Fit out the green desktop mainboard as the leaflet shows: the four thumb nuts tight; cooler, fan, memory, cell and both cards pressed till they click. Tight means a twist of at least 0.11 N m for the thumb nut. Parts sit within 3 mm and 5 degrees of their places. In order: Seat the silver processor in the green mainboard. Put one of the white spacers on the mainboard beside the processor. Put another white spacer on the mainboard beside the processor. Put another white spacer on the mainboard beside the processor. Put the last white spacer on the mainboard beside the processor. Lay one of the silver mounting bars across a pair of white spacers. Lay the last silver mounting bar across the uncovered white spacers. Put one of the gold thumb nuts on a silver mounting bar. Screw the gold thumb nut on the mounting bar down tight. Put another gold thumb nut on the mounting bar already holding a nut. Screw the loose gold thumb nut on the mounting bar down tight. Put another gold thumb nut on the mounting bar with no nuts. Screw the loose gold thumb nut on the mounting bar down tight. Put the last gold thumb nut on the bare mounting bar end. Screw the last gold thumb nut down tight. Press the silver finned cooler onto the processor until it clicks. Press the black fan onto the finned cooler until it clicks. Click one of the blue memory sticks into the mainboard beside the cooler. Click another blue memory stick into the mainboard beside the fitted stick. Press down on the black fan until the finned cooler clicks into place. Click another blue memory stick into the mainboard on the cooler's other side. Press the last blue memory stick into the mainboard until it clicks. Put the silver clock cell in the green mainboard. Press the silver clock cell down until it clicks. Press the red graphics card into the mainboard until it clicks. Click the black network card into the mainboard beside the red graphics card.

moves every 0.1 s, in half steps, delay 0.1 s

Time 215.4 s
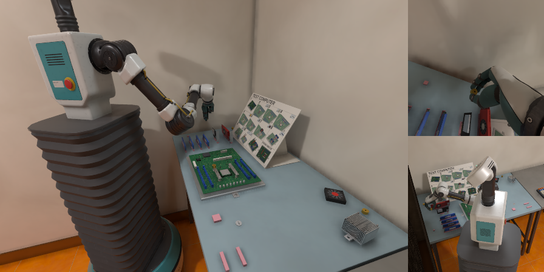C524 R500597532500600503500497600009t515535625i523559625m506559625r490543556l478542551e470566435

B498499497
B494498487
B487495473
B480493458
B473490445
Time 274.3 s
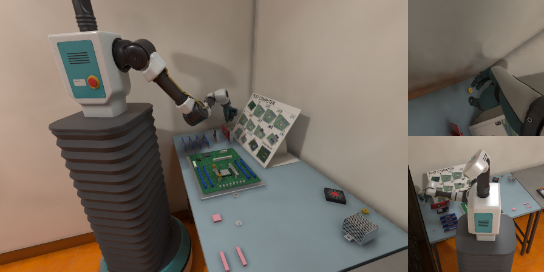C524 R541610551502600503561497580024t515527625i524566625m506566626r490541566l479539559e487565457

R525534510499496498500
R506522504
hold
hold
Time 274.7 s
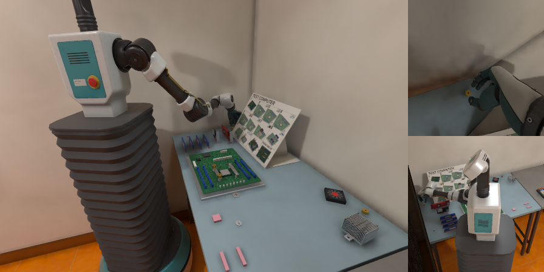C524 R546616553502600503559497581024t515527625i524566625m506566626r490541566l479539559e487563465

hold
hold
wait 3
R496510502
R496524506
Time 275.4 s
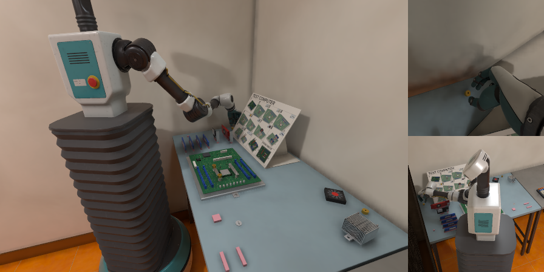C524 R546616553502600503559497581024t515527625i524566625m506566626r490541566l479539559e486563465

R496532506
R497528504
R497522499
R499514498
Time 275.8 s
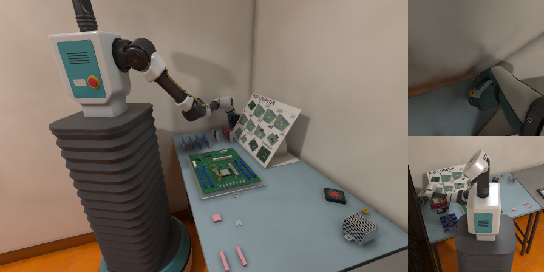C524 R546622554502600503559497581024t515527625i524566625m506566626r490541566l479539559e484563468

hold
hold
hold
Rt500506500i500496501m500494500
hold
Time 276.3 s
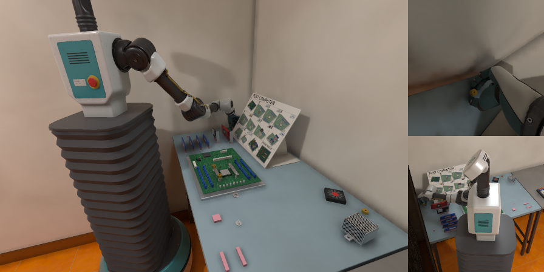C524 R546624554502600503559497581024t515527625i524566625m506566626r490541566l479539559e484563469

Rt500506500i500495500m500494500
Rt500506499i500493499m500494499
Rt500506499i500493499m500494499
Rt500501500i500496500m500499500
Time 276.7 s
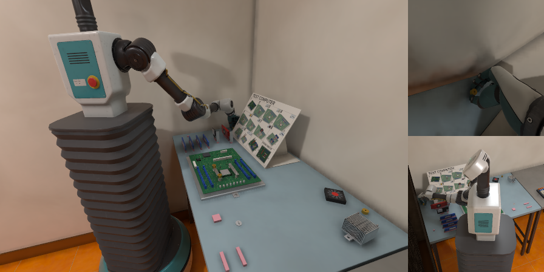C524 R546624554502600503559497581012t515533625i524560626m506560626r490541566l479539559e484563469

Rt501507498i499498499m500497498
Rt501514496i498496498m500494497r500500497l500500498
Rt502518493i498494497m499492496
Rt502517494r500500497l501500497
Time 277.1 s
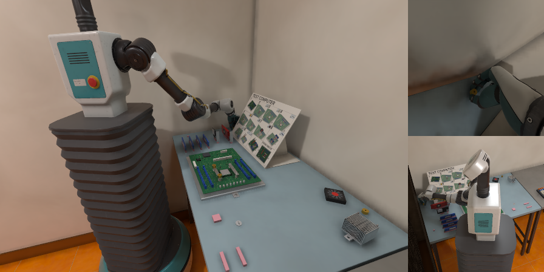C524 R546624554502600503559497581010t515534625i524558625m506559625r490541565l479539559e484563469

Ri499492497r500500497
Rt501514495l501500498
Rt500512496i499493498m500493497r500500497l500500498
Rt500509497i498494498m500494497l500500498
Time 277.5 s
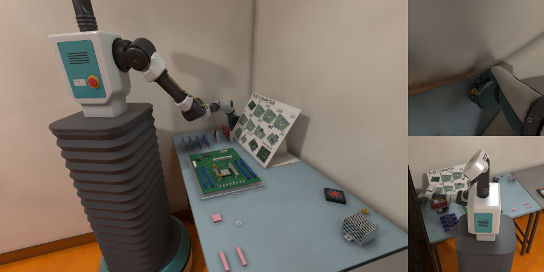C524 R546624554502600503559497581008t515536624i524559625m505558625r490540561l479539556e484564469

Rr500501497l500500498
R497494499l500501498
R496482497t500511497i499495498m501495498r500501498l500501498
R496466495
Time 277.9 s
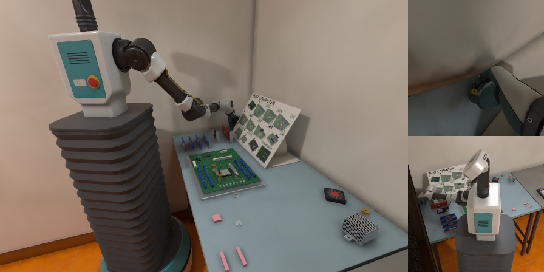C524 R546624554502600503559497581009t515535624i523559625m505558625r490541558l479540553e484564469

R490444489r499501498l500501499
R481426483500498500500
R472414474
R468408471500498500500t501513496i499494499m499494498r500501500l500501499
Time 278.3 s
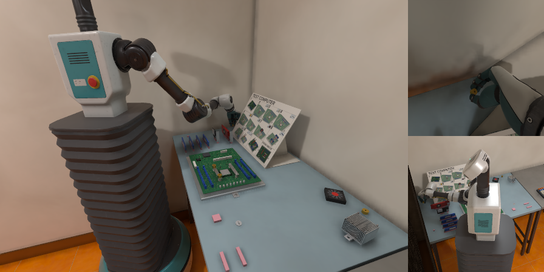C524 R544615553502600503558496581009t515534624i524559625m507558625r490542556l478541551e486564463

R472420474500498500500t501514495i499493498m499493497
R477434480t501516495
R486462489t501515495m500492496
hold
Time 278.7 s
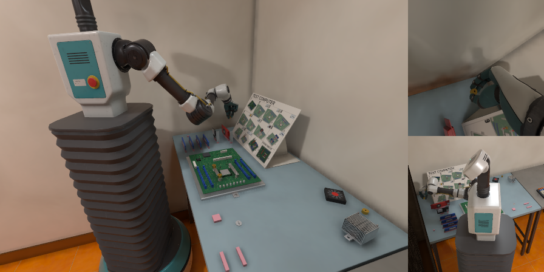C524 R539600548503600503557496582008t515535624i524558625m506559625r490543556l478542551e492562453

hold
hold
hold
hold
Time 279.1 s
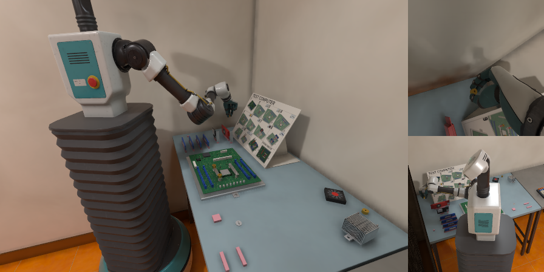C524 R539598547502600503557496582008t515535624i524558625m507558625r490543556l478542551e492561452

B494500497
R497496499 B483499490
B469498482
B457497475
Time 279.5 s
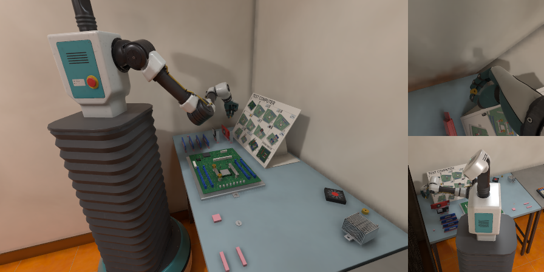C524 R540599542502600502559497581008t515535624i524558625m507558625r490543556l478542551e492561448

B447497469
B438498464
B434498462
B431497460
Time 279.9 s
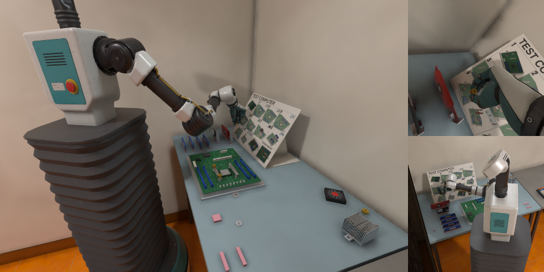C524 R545598504503600503566496575008t515535624i524558625m507558625r490543556l478542551e490561418

B433497460
B436498462
B442498465
B449498470
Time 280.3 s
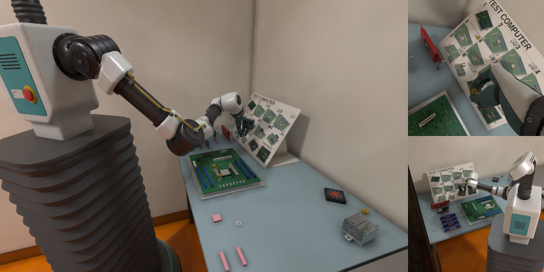C524 R545598461503600503574496567008t515535624i524558625m507558625r490543556l478542551e481561382

B460498476
B472498484
B485499491
hold
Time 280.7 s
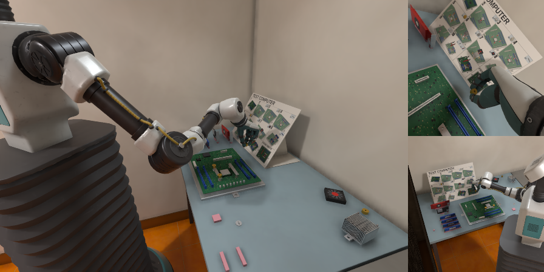C524 R543598436503600503578496563008t515535624i524558625m507558625r490543556l478542551e473561359

hold
Rt502515495i498492497
hold
hold
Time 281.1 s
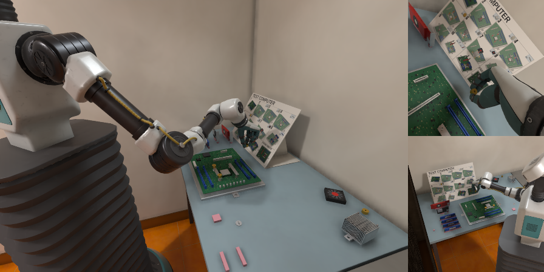C524 R544598437503600502578496563008t515535624i524558625m507558625r490543556l478542551e473561358

hold
hold
hold
R496498500
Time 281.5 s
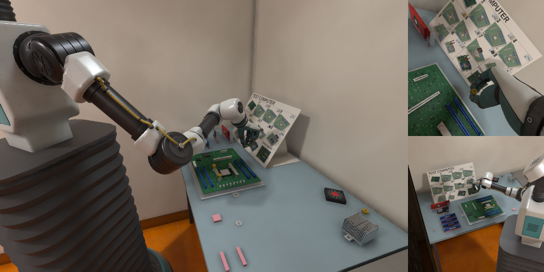C524 R544598436503600502578496563008t515535624i524558625m507558625r490543556l478542551e473561357

R480504492500498500500
R462512481
R441522469500496500500
R428526461500494500500
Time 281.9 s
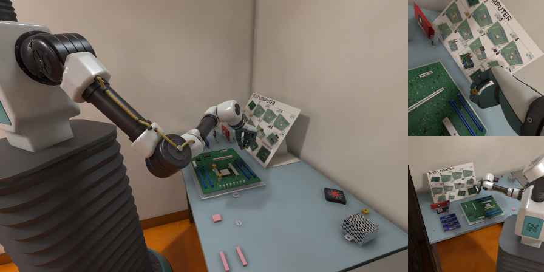C524 R539600434503600502577496563008t515535624i524558625m507558625r490543556l478542551e472562353

R426530462500494500500
R433530466500494500500
R451528477
R472524487
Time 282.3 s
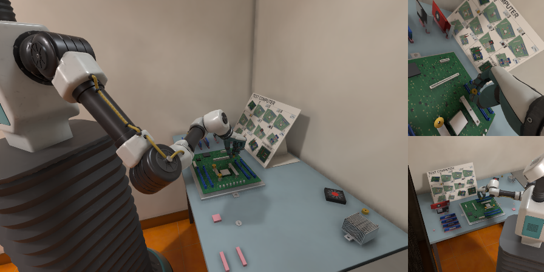C524 R526606426504600502575496566008t515535624i524558625m507558625r490543556l478542551e467562340

R487516495
R494506501499500503500
hold
Rt501515495m499493497
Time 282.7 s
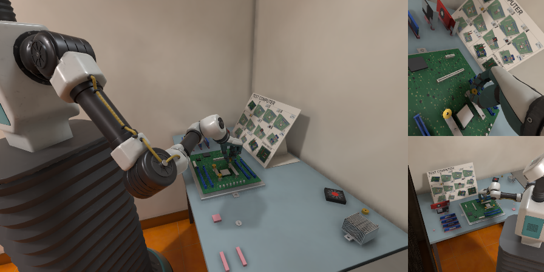C524 R523609425503600502575497567008t515535624i524558625m507558625r490543556l478542551e464563337

hold
hold
R498498501t500510497i499494498m500495498
hold
hold
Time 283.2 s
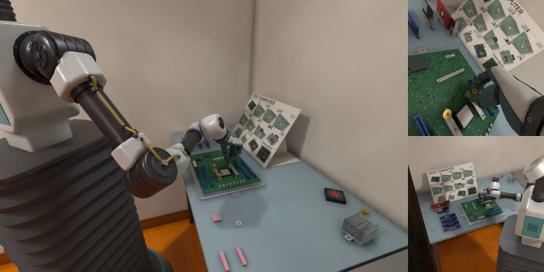C524 R523609425502600502575497567008t515535624i524558625m506558625r490543556l478542551e464563338

R498500501
R498504501
R498506501
R498508501
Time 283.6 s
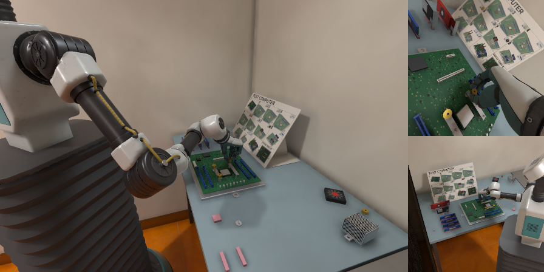C524 R523610425502600502575497567009t515535624i524558625m506558625r490543556l478542551e464563338

R498508501
R498508501
R498508501
R498508501
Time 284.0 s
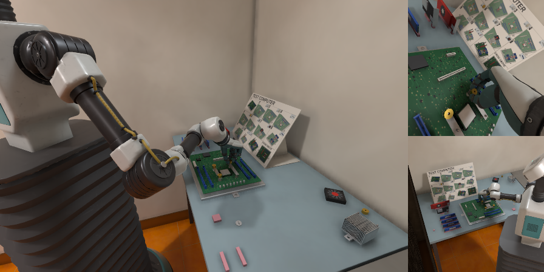C524 R523612425502600502575497567009t515535624i524558625m506558625r490543556l478542551e463564339

R498506501
R498502501
Rt501511496i498494498
Rt502513496m500494498
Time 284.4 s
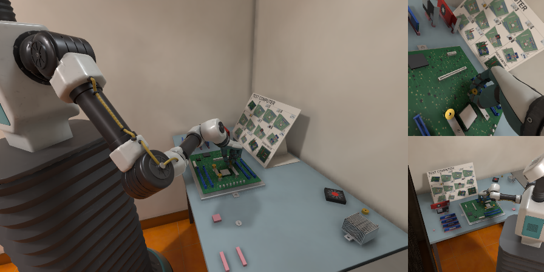C524 R523613425502600502574497567009t515535624i524558625m506559625r490543556l478542551e462565339

Rt502514495i498492497
R498500501500508500500t502515495m500493497
R498498501500542500500
R498498501500580500500
R497496504499606498500
R497496504499614498500
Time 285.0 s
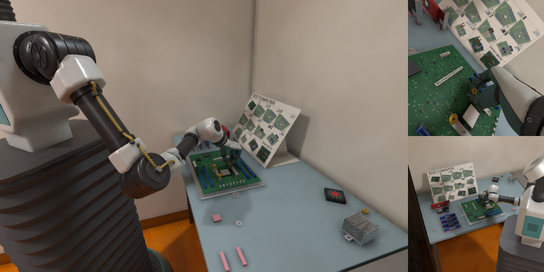C524 R523613425503600502589497546008t515535624i524558625m506558625r490543556l478542551e457570345

R499498503497614499500
R499498503498612501500
R499496503498612501500
R499496503499612498500
